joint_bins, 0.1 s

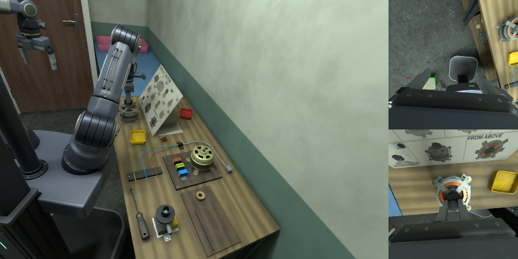R joints -14 49 -7 80 -17 56 80, 551 -130 139, -1 0 -100, -87 -49 1, 23. L joints -23 6 -8 103 -19 78 20, 381 203 340, 0 0 -100, 0 -100 0, 110. Torso joints 560. Base. Camera -442 -504 780, 79 -4 -61, 9 -98 18

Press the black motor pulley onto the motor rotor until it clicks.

129 130 128 129 128 125 128 0 128 128 128 128 128 128 128 255 128 128 128 128
